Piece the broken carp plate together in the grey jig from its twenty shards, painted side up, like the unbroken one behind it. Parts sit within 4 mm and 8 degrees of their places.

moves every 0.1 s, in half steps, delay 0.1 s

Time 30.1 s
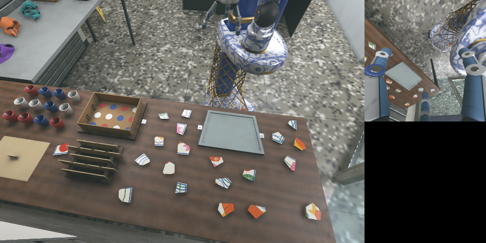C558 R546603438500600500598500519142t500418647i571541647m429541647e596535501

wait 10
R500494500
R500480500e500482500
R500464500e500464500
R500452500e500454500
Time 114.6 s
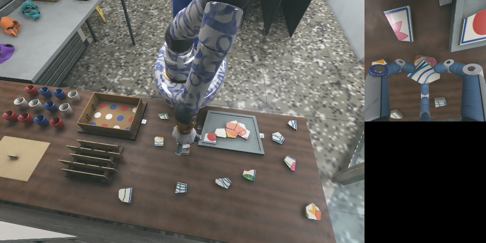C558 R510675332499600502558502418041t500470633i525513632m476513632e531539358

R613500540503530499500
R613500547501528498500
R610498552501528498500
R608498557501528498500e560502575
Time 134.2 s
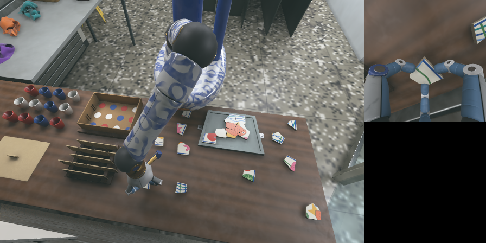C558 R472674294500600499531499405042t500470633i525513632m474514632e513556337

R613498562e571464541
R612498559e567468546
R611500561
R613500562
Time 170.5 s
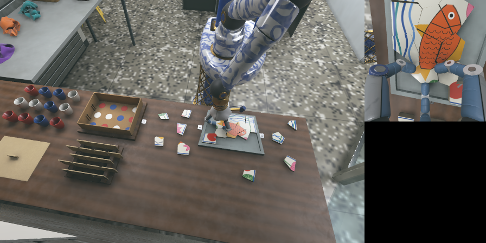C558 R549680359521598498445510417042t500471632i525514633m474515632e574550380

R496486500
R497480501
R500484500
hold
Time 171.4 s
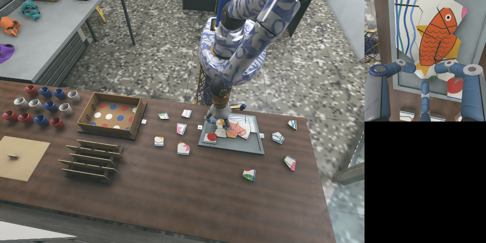C558 R549677358520598498444510418042t500471632i525514633m475514633e575548382

R524492443500528504500
R528494427499540506500i501501500m499501500e550522501
R533498416500550509500
R537498409502558510500
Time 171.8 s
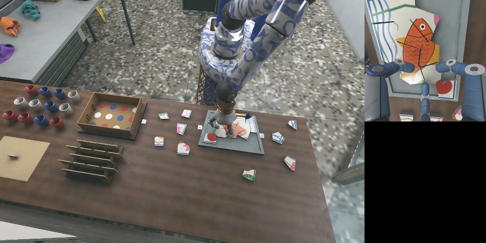C558 R553675346516599496427509432047t500468633i527515633m473516632e584552382

R537498409502562510500
R537500409502562510500
R537500409503560508500
R537500409505562509500
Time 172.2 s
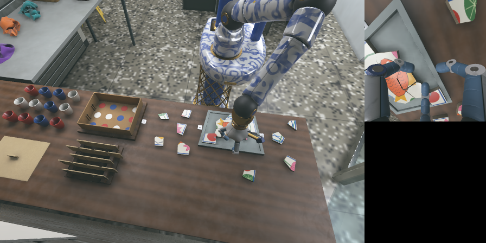C558 R561675325506600495403505475048t500468633i527516633m473516632e595563380

R536502406506562507500e526580477
R536506406505558504500e512582474
R534510414503548503500
R528514429504538502500
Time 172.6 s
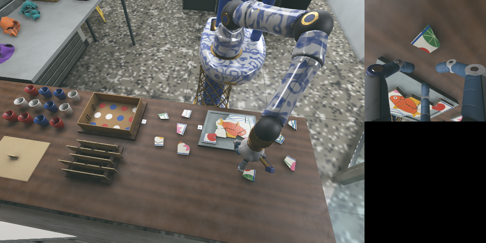C558 R568676308501600499401501511048t500468633i527516633m473516632e598580375

R518516451502524501500
R509520471500514500500
hold
R499504497
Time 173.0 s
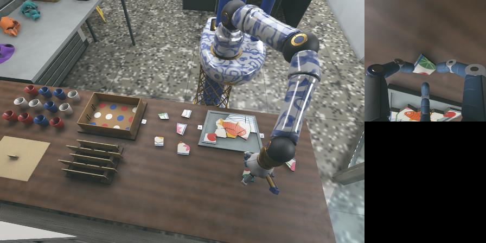C558 R571680299499600501404499527048t500468633i527516633m473516632e594588371

hold
hold
hold
R500510500
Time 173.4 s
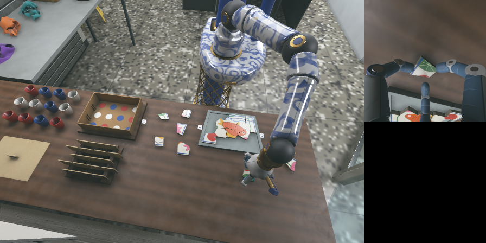C558 R571680299500600501404500527048t500468633i527516633m473516632e594588371

R500522500
R502524501
R502518501
R501510503498500499500
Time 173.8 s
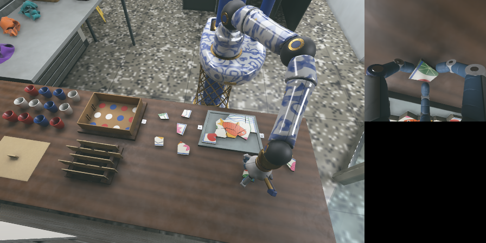C558 R572684299500600500404500527048t500468633i527516633m473516632e594590371

hold
R500500500
hold
Rt500502500i498499500m502499500
Rt500504500i496497500m504497500
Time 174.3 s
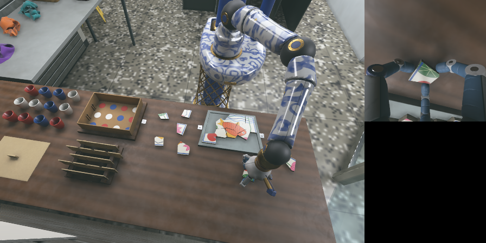C558 R572685299500600500404500527048t500468633i527516633m473516632e594590371

hold
Rt500508500i496498500m504498500
Rt500501500i495498500m499500500
Rt500503498i496498498m503498498
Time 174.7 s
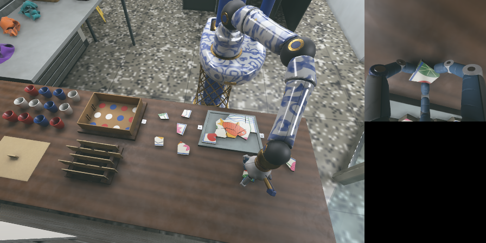C558 R572685299500600500404500527040t500473633i524514633m476515633e594590371

Rt500506496i491495495m509494495
Rt500508496i491494494m512493494
Rm511494495
Ri491495495
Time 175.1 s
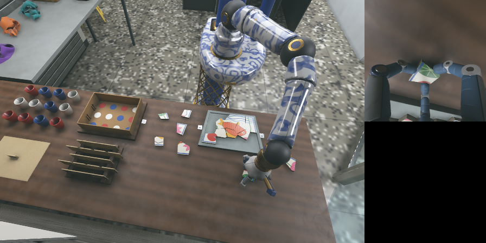C558 R572685299500600500404500527038t500473632i523513632m476514632e594590371

hold
hold
R498482504500496500500
R493464510500486500500
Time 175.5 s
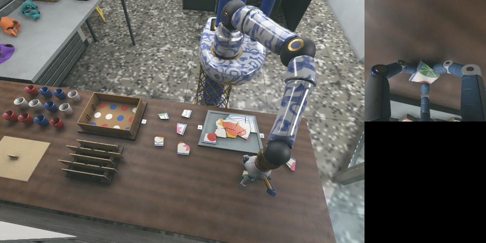C558 R571684299500600500403500526038t500473632i523513632m476514632e594589371

R484458521500466500500
R475466535502446501500e510454516
R470474543502430501500t500508497i489495494m511494494e508452517
R468480547502422501500t500509496i488494493m513493493
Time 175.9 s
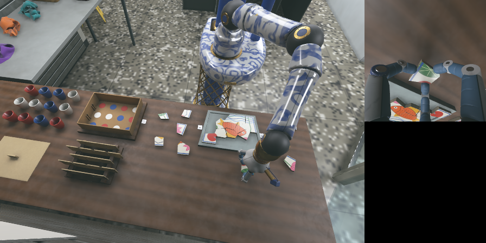C558 R567676306500600499400500491038t500473632i523513632m476514632e596579374

R466488546502420501500t500510495i487493492m514492492
R467492544502420501500
R470494543502420501500i486494492e485458509
R470496543502420501500t500508496i485495492m515493492e483462508
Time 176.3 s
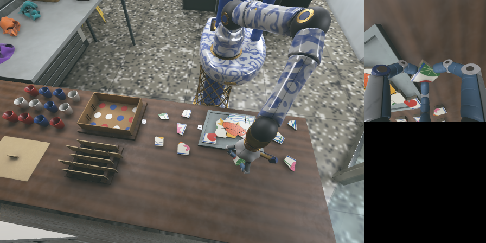C558 R560675315500600499422499438037t500475631i524511632m476513632e593568376

R470498541502420501500
R470498541502420501500
R473498540502420501500i484496491
R473498540502420501500
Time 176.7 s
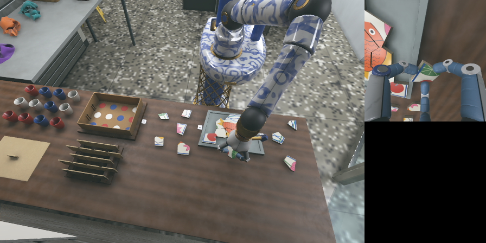C558 R555674324500600499469499405036t500476631i524511633m475513632e587560378

R473498540503420499500e464468506
R471500540503418499500t500506497i483497491m516494491
R470500541503418499500
R470500541500420500500
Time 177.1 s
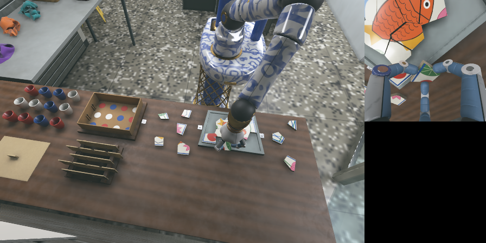C558 R548674333501600499534499406036t500476631i524512633m475513633e579553379

R471500544500420500500i483497491m516495491
R471500544503420499500i483498491e452474509
R468500547503420499500e451476511
R467502549503422499500
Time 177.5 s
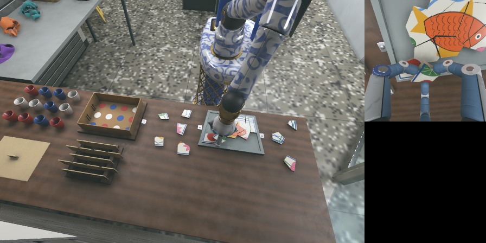C558 R542675342502600500576499434036t500477631i523512633m475514633e568546382

R468504547501430498500t500505498
R473506540500444500500m517495491
R480510530500462500500
R486512522502478501500t500504498
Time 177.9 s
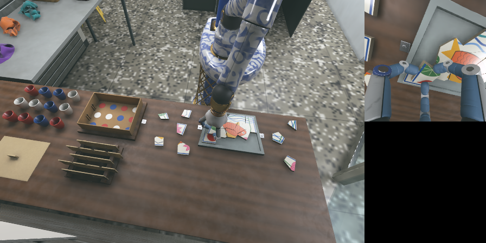C558 R536676351502600500596498472036t500477632i523512633m475514633e557543384

R492508512502490501500
Rt500500499i487499494m513497494
hold
Ri487499493m515497492
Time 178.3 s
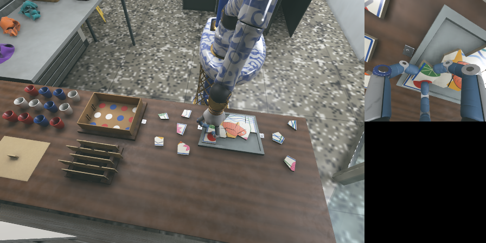C558 R536677352501600500597499475036t500476631i523513633m475513633e556543384

Rt500501500m516497492
hold
Rt500501500
hold
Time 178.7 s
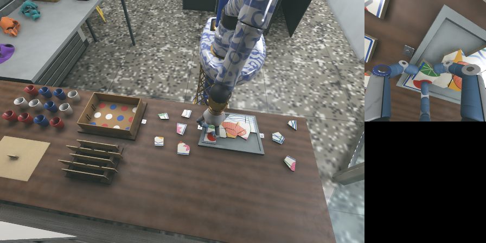C558 R536677352501600501597499475037t500476632i523513632m475514633e556543384

R498500499
R495500502499500497500i487498493
R491500505497502497500
R491498505
R497498503498500499500
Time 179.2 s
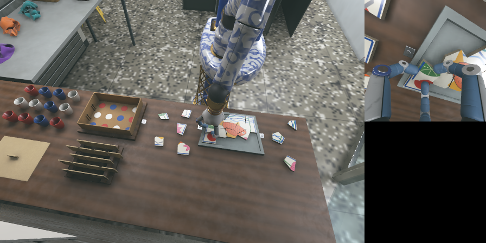C558 R534677352503600499597497474037t500476632i523513632m475514632e553543384

R500502500
R500506500
R501508498
R503508499
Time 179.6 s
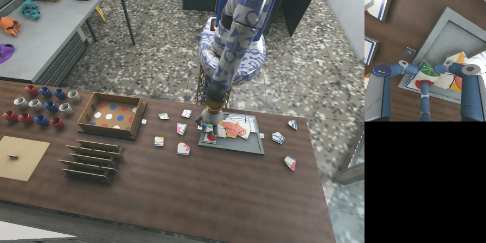C558 R534678352503600499597497474037t500476632i523513632m475514632e553544384

R503508499
R500508500
R500506500
R500502500
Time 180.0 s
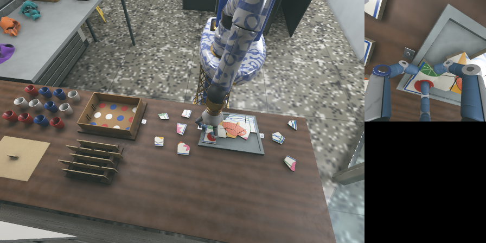C558 R534680352503600499597497474037t500476632i523513632m475514632e552545383

Rm514498493
Rm515498492
Rt500500501i489497494m512496494
Rt500500501i494499498m506499498
